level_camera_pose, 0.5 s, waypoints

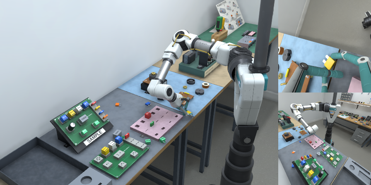R 284 1098 1607, 57 71 41, -57 71 -42, 47, tips 0 41 169, 21 13 200, -21 12 200. Base. Camera 1118, -1 52 86, 100 2 0
R571775652557571541443571458047t500500500i500500500m500500500 B500500500

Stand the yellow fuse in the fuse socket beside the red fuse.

R571775652557571541443571458029t500501500i494496499m506496499
